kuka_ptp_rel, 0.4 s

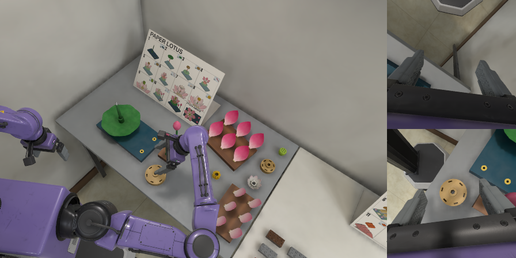R joints 110 104 72 116 -20 -110 130, 346 -362 153, -10 61 -79, 98 18 1, 94. L joints 158 10 53 128 -16 -59 87, 300 20 180, 0 0 -100, 0 100 0, 94. Torso joints 646. Base. Camera -79 -472 1085, 53 0 -85, 10 -99 7

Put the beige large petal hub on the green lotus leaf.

R: PTP_REL {A1 -2.38, A2 -1.94, A3 -9.19, A4 -2.61, A5 -8.05, A6 12.03, A7 -11.99}
L: PTP_REL {A1 0.09, A2 0.04, A3 0.03, A4 0.13, A5 -0.03, A6 0.07, A7 0.05}
